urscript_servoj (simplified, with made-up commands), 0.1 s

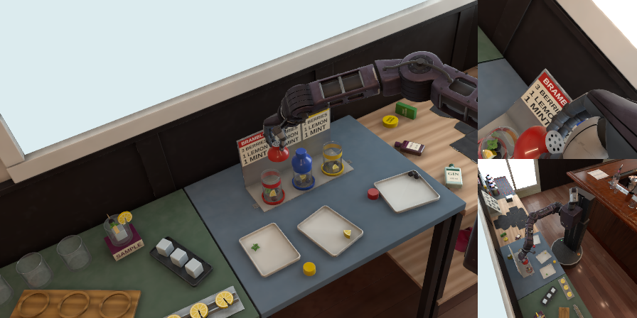R joints 100 9 -111 61 -105 59 -115, 665 -3 186, -1 0 -100, 100 -6 -1, 21, tips 12 22 105, 20 55 106, 6 55 105, -9 35 47, -18 35 43. Torso joints 553. Base. Camera -58 633 966, 63 -44 -64, -66 -74 -14
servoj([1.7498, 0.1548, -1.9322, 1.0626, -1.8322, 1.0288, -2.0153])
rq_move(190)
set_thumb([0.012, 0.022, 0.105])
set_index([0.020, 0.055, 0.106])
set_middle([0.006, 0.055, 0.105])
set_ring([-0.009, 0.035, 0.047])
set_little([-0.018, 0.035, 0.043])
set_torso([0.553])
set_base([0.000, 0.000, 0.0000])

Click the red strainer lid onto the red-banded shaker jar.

servoj([1.6819, 0.0467, -1.9387, 0.9313, -1.8506, 1.0000, -2.0118])
rq_move(236)
set_thumb([0.014, 0.034, 0.102])
set_index([0.019, 0.047, 0.103])
set_middle([0.005, 0.051, 0.104])
set_ring([-0.009, 0.036, 0.047])
set_base([0.000, 0.000, 0.0001])
